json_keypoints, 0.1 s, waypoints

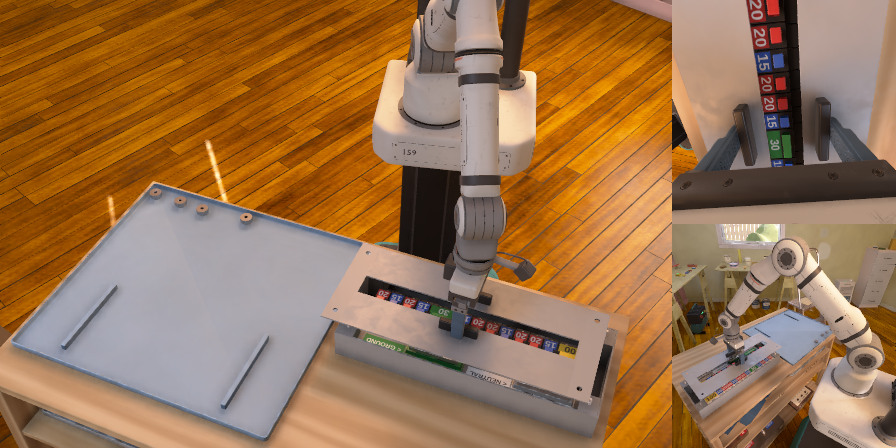R 600 109 918, 0 -1 -100, 97 -23 0, 96. Base. Camera 1563 72 2003, -72 -14 -68, -18 98 -2
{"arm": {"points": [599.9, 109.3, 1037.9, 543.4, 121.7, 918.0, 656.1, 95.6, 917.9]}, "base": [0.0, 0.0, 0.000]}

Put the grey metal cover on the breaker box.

{"arm": {"points": [595.9, 129.9, 1023.9, 544.2, 142.0, 904.0, 647.3, 118.5, 903.9]}, "base": [-0.6, 0.0, 0.000]}
